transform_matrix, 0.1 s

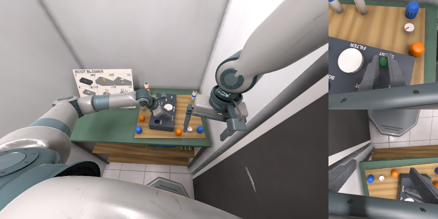R 353 -74 327, 0 0 -100, 0 100 0, 128. L 559 97 101, 29 -51 -81, -87 -50 0, 20. Camera 128 21 707, 61 16 -78, 26 -97 0
right matrix: -1.000 0.000 -0.003 0.353 0.000 1.000 -0.001 -0.074 0.003 -0.001 -1.000 0.327; gripper: 0.128
left matrix: 0.408 -0.866 0.289 0.559 -0.703 -0.500 -0.506 0.097 0.582 0.003 -0.813 0.101; gripper: 0.020

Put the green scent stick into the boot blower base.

right matrix: -1.000 0.000 -0.002 0.353 0.000 1.000 0.000 -0.074 0.002 0.000 -1.000 0.327
left matrix: 0.408 -0.866 0.290 0.559 -0.703 -0.501 -0.505 0.098 0.582 0.002 -0.813 0.094; gripper: 0.017
